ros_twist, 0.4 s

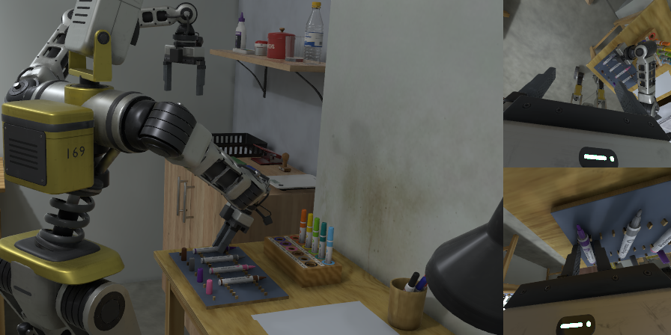R 462 -46 775, -43 27 -86, -53 -85 0, 25. L 487 129 1200, 0 0 -100, 0 -100 0, 110. Base. Camera -841 -1046 1400, 80 55 -23, 58 -81 6

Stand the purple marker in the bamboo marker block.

right_twist: {linear: {x: -0.001, y: 0.000, z: 0.000}, angular: {x: 0.00, y: 0.00, z: 0.00}}
right_gripper: {position: 0.001}
left_twist: {linear: {x: 0.000, y: 0.000, z: 0.000}, angular: {x: 0.00, y: 0.00, z: 0.00}}
left_gripper: {position: 0.110}
cmd_vel: {linear: {x: 0.000, y: 0.000}, angular: {z: 0.000}}
